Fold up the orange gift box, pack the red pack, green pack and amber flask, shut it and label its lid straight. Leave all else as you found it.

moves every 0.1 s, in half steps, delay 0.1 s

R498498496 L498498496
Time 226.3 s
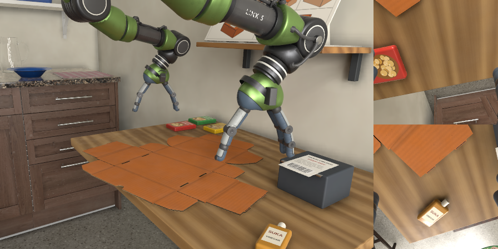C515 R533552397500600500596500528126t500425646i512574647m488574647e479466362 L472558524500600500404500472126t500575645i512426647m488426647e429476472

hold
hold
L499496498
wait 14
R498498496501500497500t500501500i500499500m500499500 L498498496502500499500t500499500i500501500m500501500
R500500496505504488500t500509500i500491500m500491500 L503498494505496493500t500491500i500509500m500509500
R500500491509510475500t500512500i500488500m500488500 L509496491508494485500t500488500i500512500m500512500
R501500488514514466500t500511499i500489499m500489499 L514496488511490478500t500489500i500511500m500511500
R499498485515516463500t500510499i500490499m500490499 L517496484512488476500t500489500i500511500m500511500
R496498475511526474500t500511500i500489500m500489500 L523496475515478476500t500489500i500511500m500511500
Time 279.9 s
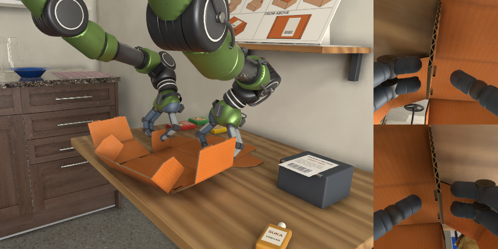C515 R517572439475593472575500434028t500477630i512522631m488522630e498491376 L477572475475593472575500434028t500523630i512478631m488478630e422486444

L497498499
hold
hold
L496496500
hold
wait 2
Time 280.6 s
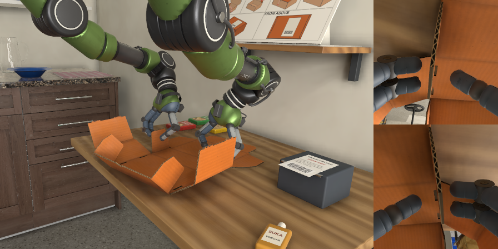C515 R517572439475593472575500434028t500477630i512522631m488522630e498491376 L477572475475593472575500434028t500523630i512478631m488478630e422486444

hold
Rt500505500i500495500m500495500 L498498496t500494499i500505499m500505500
hold
Rt500505500i500495500m500495500 Lt500495500i500505500m500505500
Rt500505500i500495500m500495500 Lt500495500i500505500m500505500
Rt500505500i500495500m500495500 Lt500495500i500505500m500505500
Rt500505500i500495500m500495500 Lt500495500i500505500m500505500
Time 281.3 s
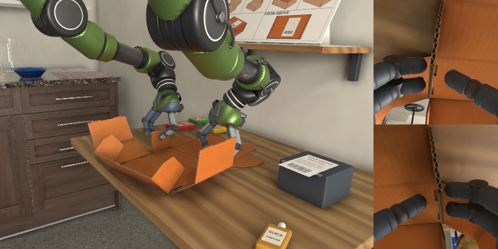C515 R517572439475593472575500434016t500483630i512516631m488516630e498491376 L477572475475593472575500434016t500517629i512484631m488483630e422487444

Rt500505500i500495500m500495500 Lt500495500i500505500m500505500
Rt500505500i500495500m500495500 Lt500495500i500505500m500505500
Rt500505500i500495500m500495500 Lt500495500i500505500m500505500
Rt500505500i500495500m500495500 Lt500495500i500505500m500505500
R500498500t500501500i500499500m500499500 L501498502t500499500i500501500m500501500
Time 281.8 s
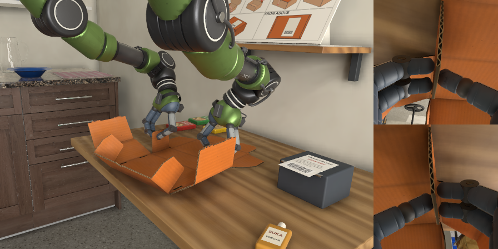C515 R517572439475593472575500434001t500491630i512509631m488509631e498491376 L477572475475593472575500434001t500509630i512491631m488491631e422487444

R504498507t500505496i500496497m500497497 L505498506t500496497i500503498m500503498
R505498509506500495500t500509492i500493494m500493495 L506498508506500495500t500491492i500507495m500507495
R502498504518500486500t500513490i500490493m500491494 L503496505515500485500t500488490i500510494m500510494
R495496496526500477500 L495496496526500477500
R489494488534500471500t500511493 L489494488533500469500t500489493
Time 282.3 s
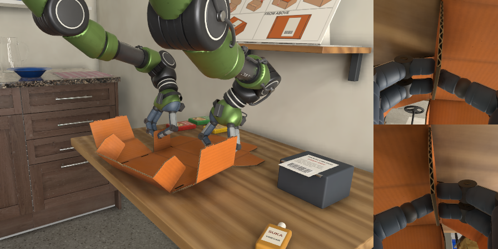C515 R518572441477594474575500434000t500493628i512508630m488508629e497491376 L478572476477594474575500434000t500507628i512492630m488492630e421487443

R485494485537500467500m500491496 L486494482537500467500
R485496485539500466500 L486496482539500466500
R486500487539500466500 L487498484537500467500
R488502486539500466500 L488500486538500464500
R484502483539500466500 L485502485538500464500
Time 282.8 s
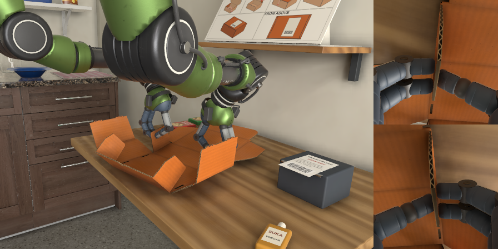C515 R517572439498600497575500434000t500493628i512508630m488508629e484502358 L476571474497600498575501434000t500507628i512492630m488492629e405501426

R483502480539500466500 L484502482538500464500
R478506475539500466500 L479504477539500466500
R474508473537500467500 L476508472537500467500
R471514466533500472500 L472514467533500472500
R466522461523500479500 L466522461523500479500i500510493m500509496
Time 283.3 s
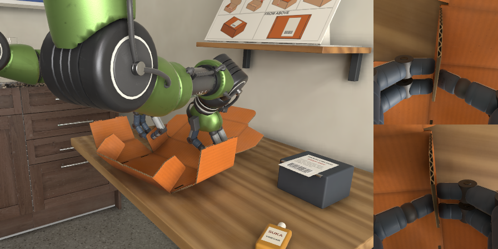C515 R514571437520595522575500434000t500493628i512508630m488508629e472507339 L474571472520595522575500433000t500507628i512492630m488492629e390507410

R464532458511500490500 L464528460511500490500
R466538461497500504500 L467536463496500502500
R470542468485500515500 L473540469484500513500
R476544476473500526500 L480544474472500524500
R484540483471500526500t500509494m500490493 L486538482471500526500
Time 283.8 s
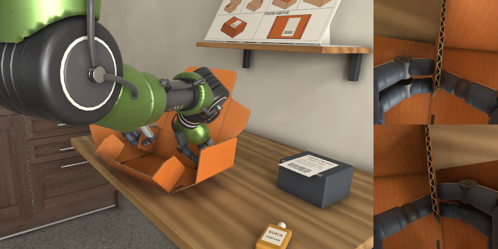C515 R509575430526592529575500434000t500494627i512508629m488508631e465507329 L468575466526592530575500433000t500507628i512492629m488492631e381507401

R490528489477500521500 L490528489477500521500t500490494i500510496m500510493
R495518494
hold
hold
Rt500509495i500490496m500489492
